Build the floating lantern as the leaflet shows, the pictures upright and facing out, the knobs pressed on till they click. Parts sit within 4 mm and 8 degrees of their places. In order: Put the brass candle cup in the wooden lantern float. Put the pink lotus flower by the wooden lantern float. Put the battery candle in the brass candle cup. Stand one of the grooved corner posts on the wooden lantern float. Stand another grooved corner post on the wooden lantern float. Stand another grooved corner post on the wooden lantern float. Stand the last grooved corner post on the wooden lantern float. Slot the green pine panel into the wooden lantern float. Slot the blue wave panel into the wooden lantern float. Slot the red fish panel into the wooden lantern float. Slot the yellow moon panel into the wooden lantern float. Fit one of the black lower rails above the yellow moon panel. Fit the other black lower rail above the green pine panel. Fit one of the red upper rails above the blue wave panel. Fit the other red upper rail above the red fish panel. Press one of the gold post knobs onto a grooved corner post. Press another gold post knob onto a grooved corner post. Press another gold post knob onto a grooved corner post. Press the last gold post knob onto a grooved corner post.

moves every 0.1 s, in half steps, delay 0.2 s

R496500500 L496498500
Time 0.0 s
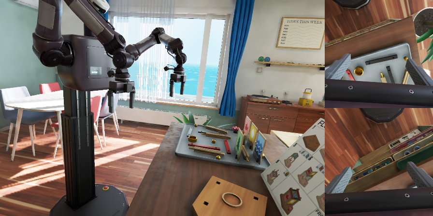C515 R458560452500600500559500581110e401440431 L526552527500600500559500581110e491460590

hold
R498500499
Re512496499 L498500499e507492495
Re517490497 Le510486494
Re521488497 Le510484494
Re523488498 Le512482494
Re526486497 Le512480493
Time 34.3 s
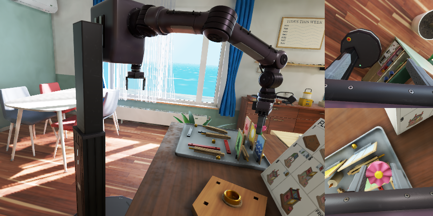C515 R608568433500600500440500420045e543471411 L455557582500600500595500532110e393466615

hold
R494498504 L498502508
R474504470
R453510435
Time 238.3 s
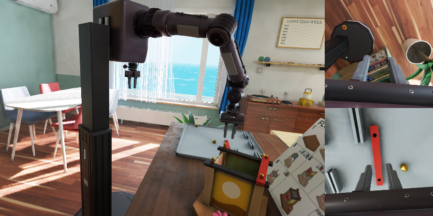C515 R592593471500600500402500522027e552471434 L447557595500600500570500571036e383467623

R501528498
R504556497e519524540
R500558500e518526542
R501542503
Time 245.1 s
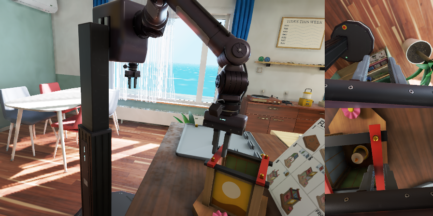C515 R548568377499600500417499555017e496449400 L448557595500600500570500571036e384467623

hold
hold
hold
R496484498
R501466503501496498500
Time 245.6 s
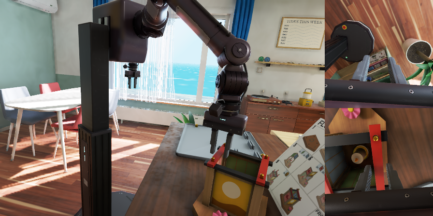C515 R548568377499600500417499555029e496449400 L448557595500600500570500571036e384467623

R529456518501476498500
R560458537500452500500
R579476549499438502500
R586496552500432500500
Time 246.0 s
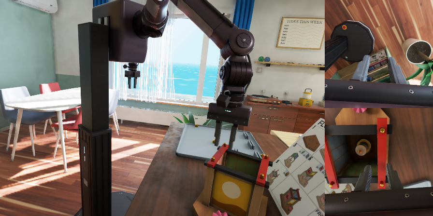C515 R554560381500600500408500538029e499444401 L447557595500600500570500571036e384467623

R585508550501430498500
R580512545500430500500
R576512545498430499500e567522521
R575512547499430497500
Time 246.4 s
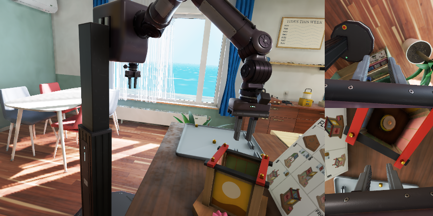C515 R571561391499600501400499493029e511443404 L448557595500600500570500571036e384467623

R575512547501432498500
R579516547500432500500
R587516550500430500500
R587516550498434499500
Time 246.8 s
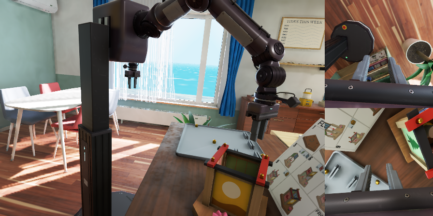C515 R589564401500600500418500443029e527448410 L447557595500600500570500571036e383467623

R572514544499452497500
R552510534501470498500
R527502517500486500500
hold
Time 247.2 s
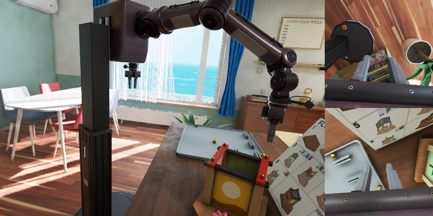C515 R607568411500600500449500414029e540460419 L448557595500600500570500571036e383467623

hold
hold
B500500501
B497498510
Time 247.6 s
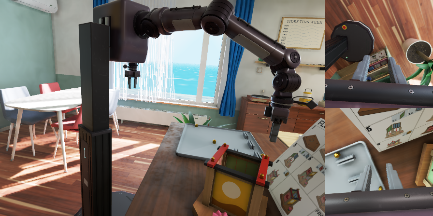C515 R609568413500600500452500412029e543463422 L447557595500600500570500571036e383467623

B492495527
B486491544
B483489555
B482488559
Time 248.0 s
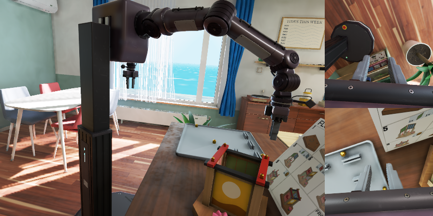C515 R615568423500600500459500409029e548463426 L440557592500600500565500576036e373467615

B482489557
B485490548
B490493534
B495497517
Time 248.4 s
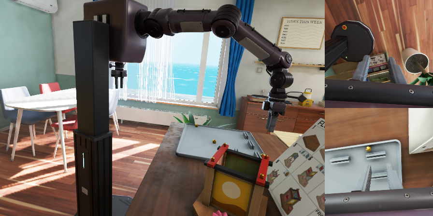C515 R623568442500600500474500403029e556463435 L423556583500600500552500585036e357467598

hold
hold
hold
hold
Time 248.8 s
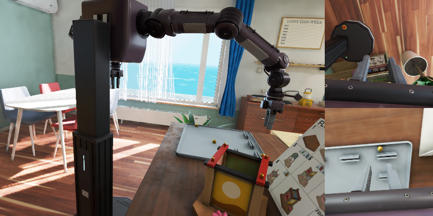C515 R625568449500600500478500402029e559464440 L420557581500600500548500588036e350467590

hold
hold
hold
hold
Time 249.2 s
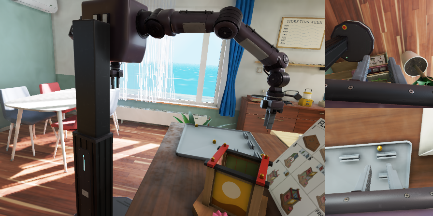C515 R625568449500600500478500402029e559463440 L420557580500600500548500588036e350467590

hold
R496526498
R495558496
R495582496
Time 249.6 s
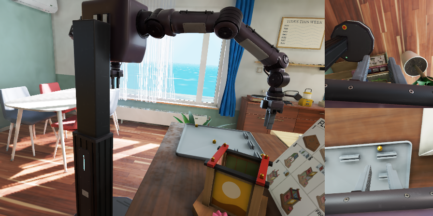C515 R625569449500600500478500402029e559463440 L420557580500600500548500588036e350467590

R496590494
R498576495
R497554496
R495526497
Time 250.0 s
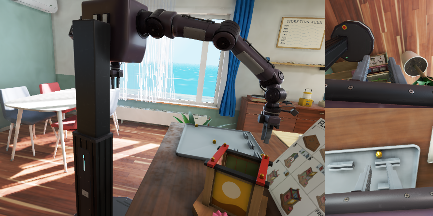C515 R625587448499600500478500402029e561474446 L420557580500600500548500588036e350467590

R495506497
hold
hold
R500528500500502500500
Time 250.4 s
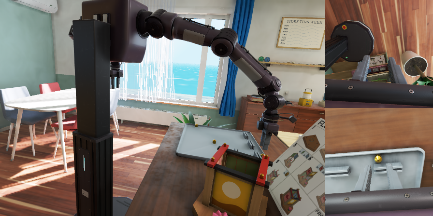C515 R625593448500600500478500402029e561480450 L420557580500600500548500588036e350467590

R503556499
R502558501
R502542501e484560548
R497520501e489528519
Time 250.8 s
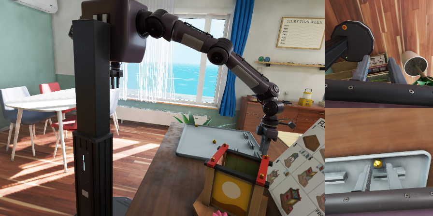C515 R625601447499600500477500403029e561488457 L420557580500600500548500588036e350467590

Re497510507
hold
R496498500501500498479
hold
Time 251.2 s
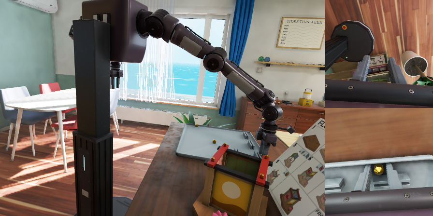C515 R626605448499600500477500403029e558497463 L420557580500600500548500588036e350467590

hold
hold
hold
hold
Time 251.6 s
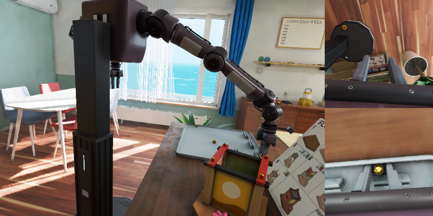C515 R626606448500600500477500403025e558496462 L420557580500600500548500588036e350467590

hold
hold
R496474498e514462476
R496444498
R496408498
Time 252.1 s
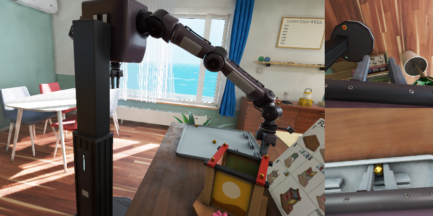C515 R626605448500600500477500403017e558496462 L420557580500600500548500588036e350467590

R494386499
R494372499
R494372499499500502500
R494392499
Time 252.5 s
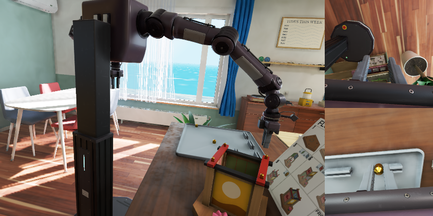C515 R626584448501600500477500403017e561470444 L420557580500600500548500588036e350467590

R496420500
R497454501
hold
hold
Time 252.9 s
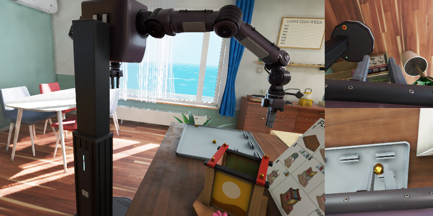C515 R626564448500600500478500403017e558462438 L419557580500600500548500588036e350467590

hold
hold
B500500492
B500500478
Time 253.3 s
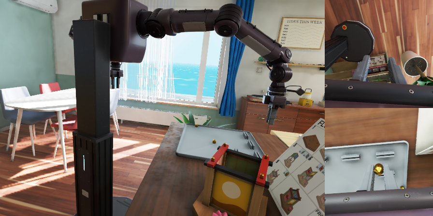C515 R626563448500600500477500403017e558462438 L420557580500600500548500588036e350467590

R497498496 B500501461
B499501448
B499501439
B499501435
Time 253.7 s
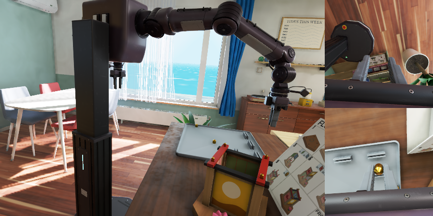C515 R621563432500600500469499405017e552462425 L427557581500600500555500583036e361467598

B499501435
B499501440
B500501450
B500500463
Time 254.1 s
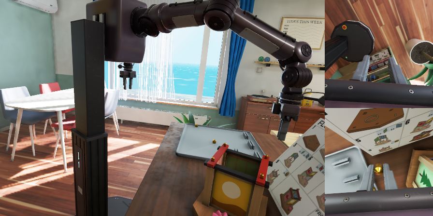C515 R606563395500600500451500413017e537461403 L446556580500600500571500571036e384467610

B500500479
hold
hold
hold
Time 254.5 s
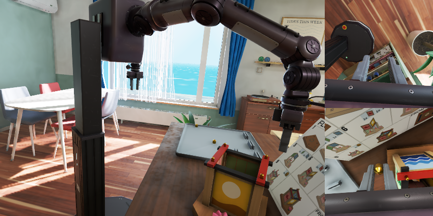C515 R597563380500600500443500418017e530461396 L455557579500600500577500564036e393467614

hold
hold
hold
R470488475
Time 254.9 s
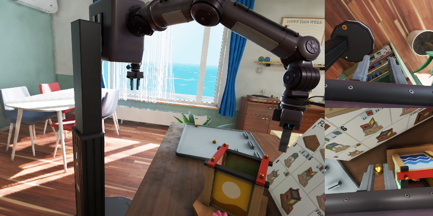C515 R597562380500600500443500418017e531461396 L454557579500600500577500564036e393467614

R439480446
R416478424
R406484413
R404490409
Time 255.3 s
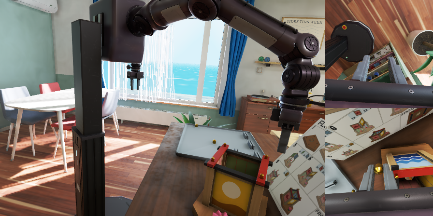C515 R591561374500600499443499418017e526456393 L455557579500600500577500564036e393467614

R408496414e456478481
R426506431
R447514453
R470512475
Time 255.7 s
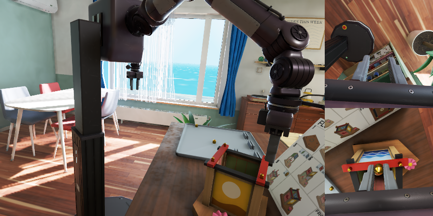C515 R569559353500600500443500418017e513447387 L454557579500600500577500564036e393467614

R488504492
R496500500
hold
hold
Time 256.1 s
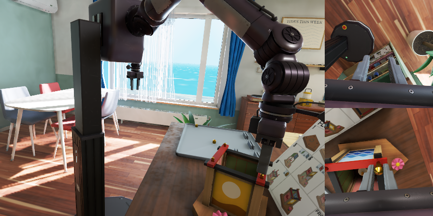C515 R564562348500600500443500418017e513447386 L454557579500600500577500564036e393467614

R498500499
R498504499
R498506499
R497508501
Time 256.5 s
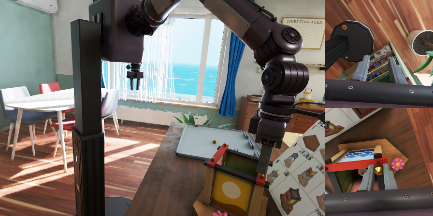C515 R564562348500600500443500418017e513448386 L454557579500600500577500564036e393467614

R497508501
R497508501
R497508501
R497510501
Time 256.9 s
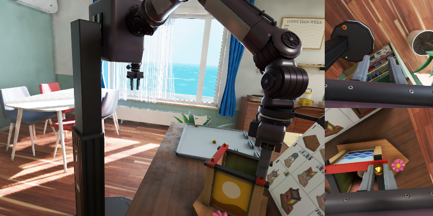C515 R564564348500600500443500418017e514449387 L454557579500600500577500564036e393467614

R498508499
R498508499
R496510500
R495514502
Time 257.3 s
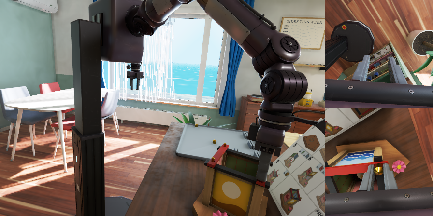C515 R564566348500600500443500418017e515450387 L454557579500600500577500564036e393467614

R497518501
R499522502
R499524502
R500502496500500500500
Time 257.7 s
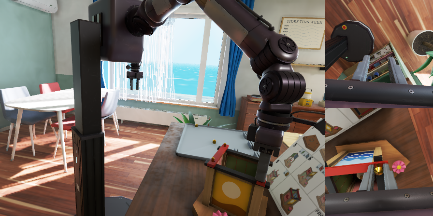C515 R564567348501600499443500418017e515451387 L454557580500600500577500564036e394467614

R499502497
hold
hold
hold
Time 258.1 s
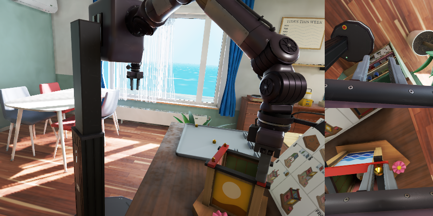C515 R564567347500600500443500418017e515451387 L454557579500600500577500564036e394467614

hold
R496500503500500500500
R496500503500500500512
R497498501
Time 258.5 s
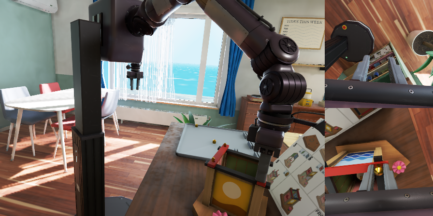C515 R564567348500600500443500418017e515451387 L454557579500600500577500564036e394467614

hold
hold
hold
R497500501
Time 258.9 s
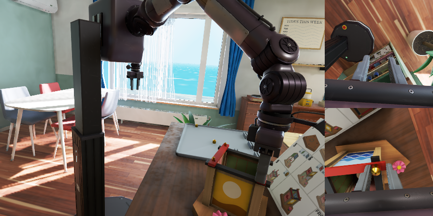C515 R564567348500600500443500418029e514450387 L454557579500600500577500564036e393467614

hold
hold
R497478501
R501456507500502500500
R513450537500514500500
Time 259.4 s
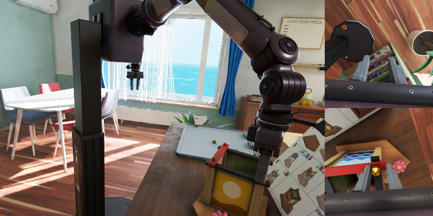C515 R564565348500600500443500418029e514449387 L454557579500600500577500564036e393467614

R527460577502526501500
R535480603500534500500
R537504613499540502500
R532522618500544500500
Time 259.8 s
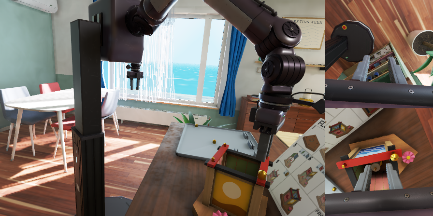C515 R570557362500600500430500429029e511445386 L454557579500600500577500564036e393467614

R525532614500546500500
R514540613502546501500
R508546613500548500500
R500550611500548500500
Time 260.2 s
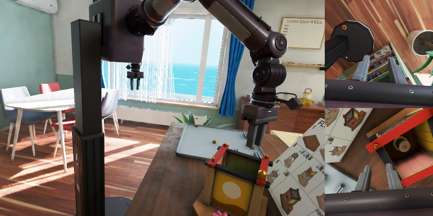C515 R576563385500600500412500453029e514448387 L455557579500600500577500564036e393467614

R494554610500548500500
R488556608501546498500
R482558607501544498500
R475558603500542500500
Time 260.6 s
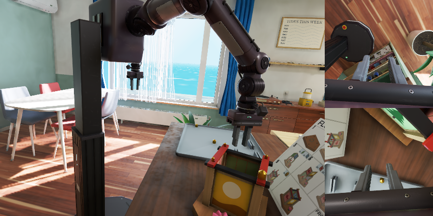C515 R576575410500600500401499488029e521456390 L454557579500600500577500564036e393467614

R473556598500538500500
R476550577500526500500
R483540554500516500500
R491524527
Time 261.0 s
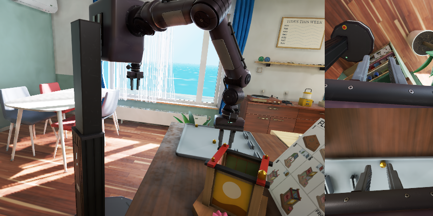C515 R571589434499600500402499519029e533466398 L454557579500600500577500564036e393467614

R495510506
R496502498
hold
hold
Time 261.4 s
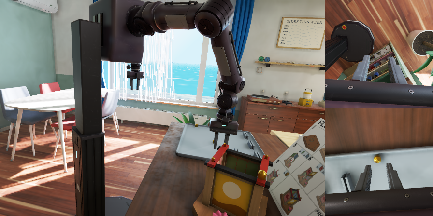C515 R570593437499600500403500522029e535468400 L454557579500600500577500564036e393467614

hold
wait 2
R501528498
R504556497
R501556498
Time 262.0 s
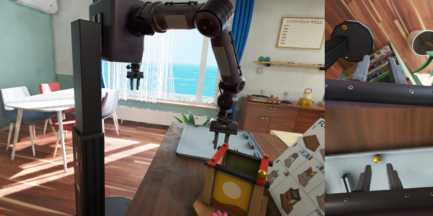C515 R570594437500600500403500522029e536470401 L454557579500600500577500564036e393467614

R500542500501500498500e517520524
R498522499
R497504501
hold
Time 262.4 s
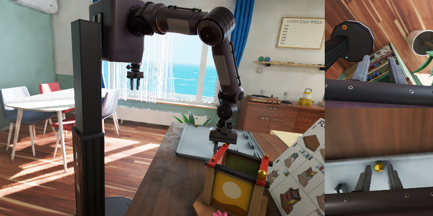C515 R571605437500600500402500522029e540474406 L455557579500600500577500564036e393467614

R496498498500500500479
R498498499
hold
hold
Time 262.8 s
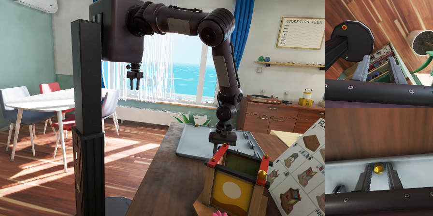C515 R571605437500600500403500522029e539474406 L454557579500600500577500564036e393467614

hold
hold
hold
hold
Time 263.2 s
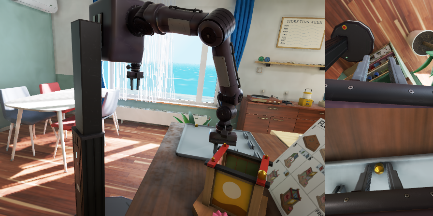C515 R571605437500600500402500522029e540474406 L454557579500600500577500564036e393467614

hold
hold
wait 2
R498482499
R498464495
